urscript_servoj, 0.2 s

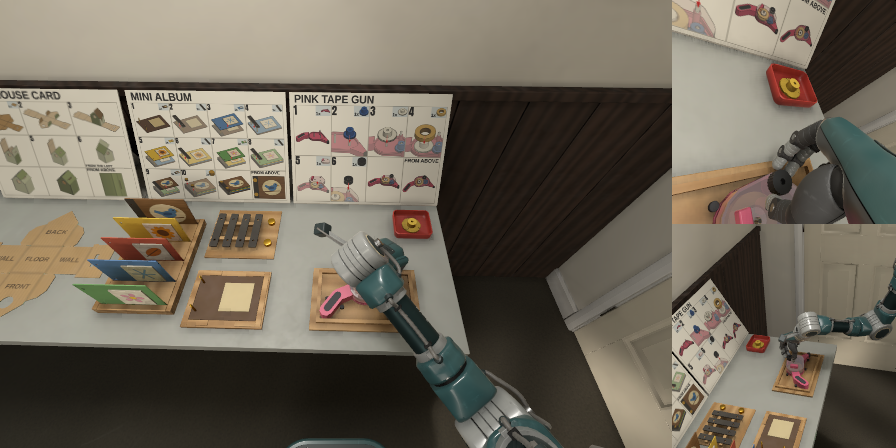R joints 15 14 -36 108 -16 -103 72, 481 -95 53, -1 1 -100, 75 -66 -1, 25, tips 14 27 124, 24 67 126, 6 67 126, -10 43 56, -22 42 51. Torso joints 750. Base. Head 0 52. Camera 128 -2 685, 62 0 -79, 0 -100 0
servoj([0.2567, 0.2444, -0.6346, 1.8916, -0.2784, -1.7932, 1.2532])
rq_move(188)
set_thumb([0.014, 0.027, 0.124])
set_index([0.024, 0.067, 0.126])
set_middle([0.006, 0.067, 0.126])
set_ring([-0.010, 0.043, 0.056])
set_little([-0.022, 0.042, 0.051])
set_torso([0.750])
set_base([0.000, 0.000, 0.0000])
set_head([0.0003, 0.9065])

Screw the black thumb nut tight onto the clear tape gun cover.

servoj([0.2417, 0.4454, -0.6578, 1.9888, -0.0129, -1.5129, 0.9667])
rq_move(164)
set_thumb([0.014, 0.023, 0.124])
set_index([0.024, 0.071, 0.125])
set_middle([0.006, 0.073, 0.125])
set_ring([-0.010, 0.040, 0.062])
set_little([-0.021, 0.040, 0.055])
set_torso([0.751])
set_base([0.000, 0.000, -0.0001])
